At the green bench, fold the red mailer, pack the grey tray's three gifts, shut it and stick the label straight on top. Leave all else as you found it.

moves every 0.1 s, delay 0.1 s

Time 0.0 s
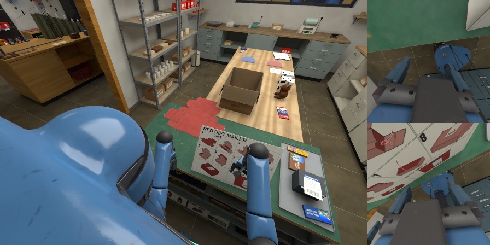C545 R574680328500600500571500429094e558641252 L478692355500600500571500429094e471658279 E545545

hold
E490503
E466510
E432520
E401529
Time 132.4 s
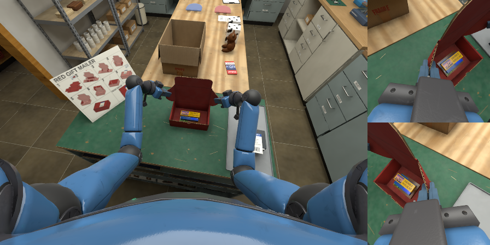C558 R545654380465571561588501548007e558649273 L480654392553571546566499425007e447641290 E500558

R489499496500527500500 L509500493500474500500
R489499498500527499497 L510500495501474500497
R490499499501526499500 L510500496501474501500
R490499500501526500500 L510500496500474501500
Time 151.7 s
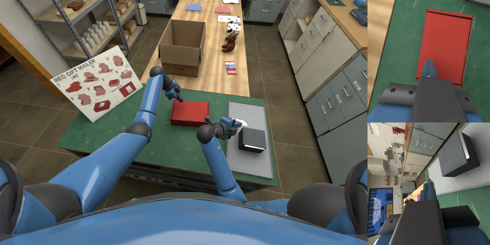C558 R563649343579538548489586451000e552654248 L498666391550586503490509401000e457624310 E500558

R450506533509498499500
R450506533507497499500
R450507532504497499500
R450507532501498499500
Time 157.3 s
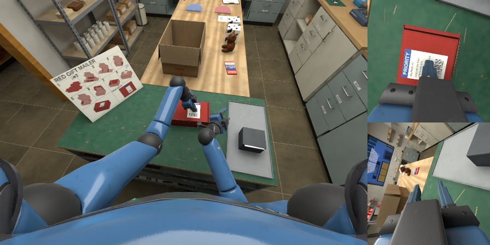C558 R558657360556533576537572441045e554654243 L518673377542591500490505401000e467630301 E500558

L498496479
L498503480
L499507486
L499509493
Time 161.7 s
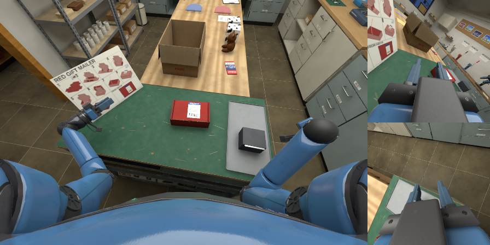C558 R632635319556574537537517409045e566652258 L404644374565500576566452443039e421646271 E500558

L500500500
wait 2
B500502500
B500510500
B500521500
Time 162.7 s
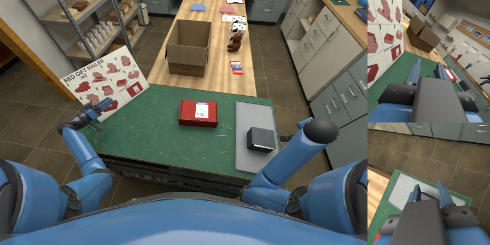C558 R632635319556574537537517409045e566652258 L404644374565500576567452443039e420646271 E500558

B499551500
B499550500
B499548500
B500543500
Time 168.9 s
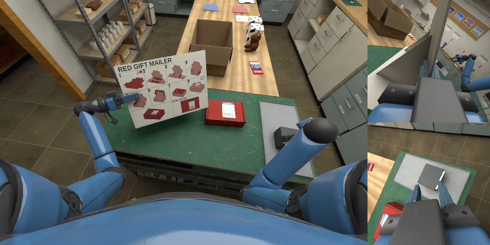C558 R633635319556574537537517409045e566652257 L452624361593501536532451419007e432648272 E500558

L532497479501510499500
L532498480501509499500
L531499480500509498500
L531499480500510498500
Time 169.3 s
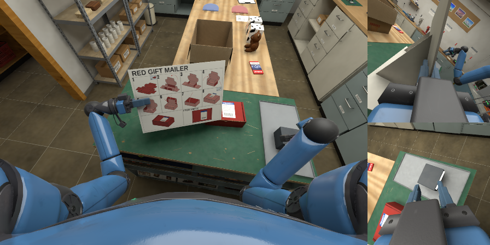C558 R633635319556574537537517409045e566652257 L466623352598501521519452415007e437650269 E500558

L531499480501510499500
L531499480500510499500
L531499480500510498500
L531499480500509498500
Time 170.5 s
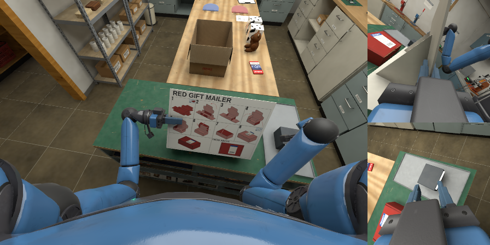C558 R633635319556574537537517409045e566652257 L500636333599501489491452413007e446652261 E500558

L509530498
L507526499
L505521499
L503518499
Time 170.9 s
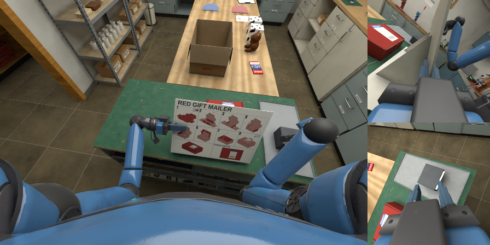C558 R633635319556574537537517409045e566652258 L504649332599501489491452413007e446653259 E500558

L501515499
L500513499
L500510500
L500507500
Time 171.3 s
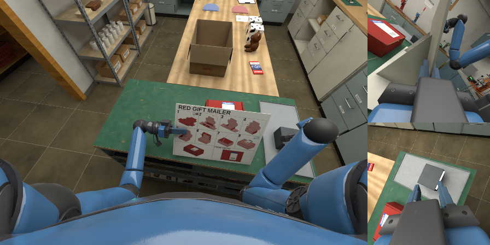C558 R633635319556574537537517409045e566652258 L505655332599498489490451414007e446652259 E500558

hold
hold
hold
L501501500501500502523
hold
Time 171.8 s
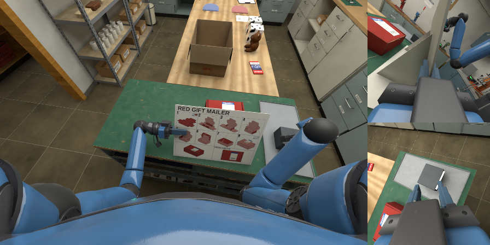C558 R633635319556574537537517409045e566652258 L505657332599498488489451414007e446652259 E500558

hold
hold
hold
hold
hold
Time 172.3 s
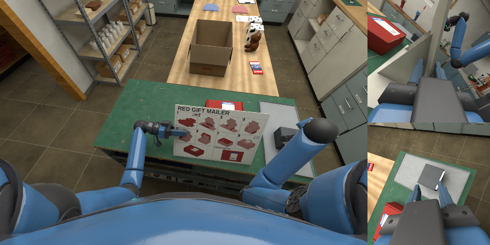C558 R633635319556574537537517409045e566652258 L505657332599500489490451413030e446652259 E500558

hold
L496500500
L489500501
L481499502
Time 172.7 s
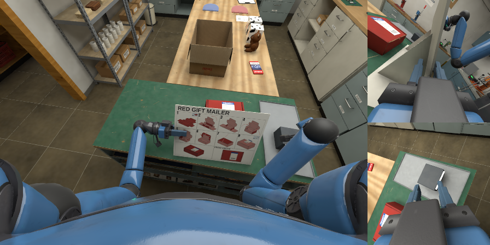C558 R633635319556574537537517409045e566652258 L503657332599500489490451413030e446652259 E500558

L475499503
L471500503
L470500504
L467499504500500500508
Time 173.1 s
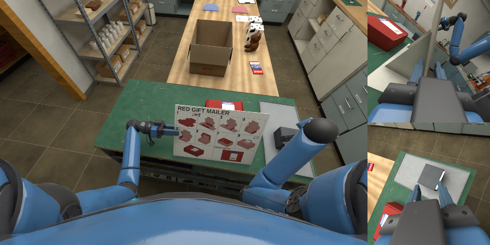C558 R633635319556574537537517409045e566652258 L492657334599500489490451413030e444652262 E500558

L463500504
L464500504500500500515
L467500503
L477500502
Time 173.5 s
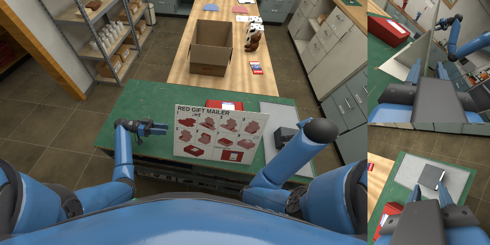C558 R633635319556574537537517409045e566652258 L476657335599500489491451413045e440651266 E500558

L490499501
hold
hold
L501500500
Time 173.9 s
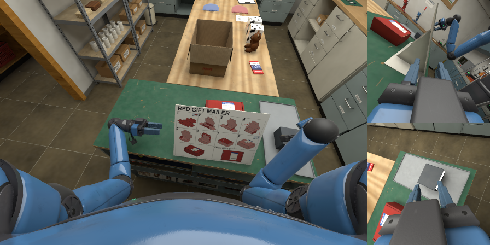C558 R633635319556574537537517409045e566652258 L472657336599500489490451413045e439650267 E500558

hold
hold
hold
hold
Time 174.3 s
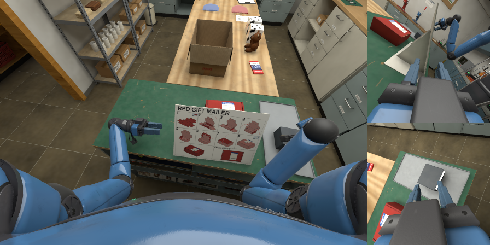C558 R633635319556574537537517409045e566652258 L472657336599500489490451413045e439650267 E500558

hold
hold
hold
hold
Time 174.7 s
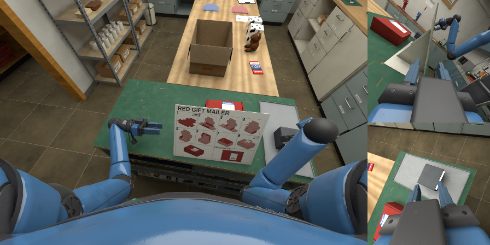C558 R633635319556574537537517409045e566652258 L472657336599500489490451413045e439650267 E500558

hold
hold
hold
hold
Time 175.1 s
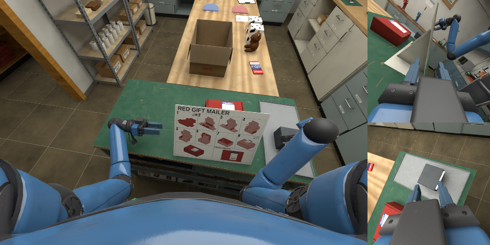C558 R633635319556574537537517409045e566652258 L472657336599500489490451413045e439650267 E500558

done
